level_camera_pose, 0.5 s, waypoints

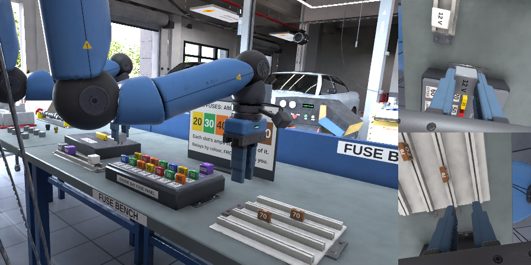R 103 197 614, 0 100 0, -65 0 -76, 24. L -252 191 967, 0 100 0, 66 0 76, 29. Base. Camera 1176, 1 18 98, 100 -5 0
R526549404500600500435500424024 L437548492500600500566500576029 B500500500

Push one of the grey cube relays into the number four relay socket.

L481548472500600500566500576000
